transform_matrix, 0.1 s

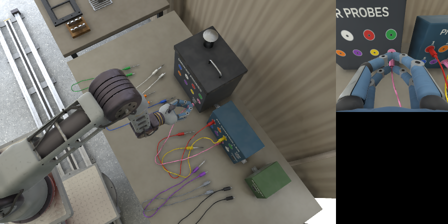R 802 73 125, 93 4 -35, 5 -100 0, 0, tips 18 -4 147, 18 6 147, -18 8 147, -18 -9 147. Base. Camera 538 -224 1175, 16 29 -95, 88 -47 0
matrix: 0.354 0.048 0.934 0.802 0.020 -0.999 0.044 0.073 0.935 0.003 -0.354 0.125; gripper: 0.000; thumb: 0.018 -0.004 0.147; index: 0.018 0.006 0.147; middle: -0.018 0.008 0.147; ring: -0.018 -0.009 0.147
base: 0.000 0.000 0.000

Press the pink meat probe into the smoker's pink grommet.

matrix: 0.352 0.048 0.935 0.819 0.019 -0.999 0.044 0.074 0.936 0.003 -0.352 0.126; thumb: 0.018 0.005 0.143; index: 0.018 -0.008 0.140; middle: -0.018 -0.008 0.140; ring: -0.018 0.007 0.140
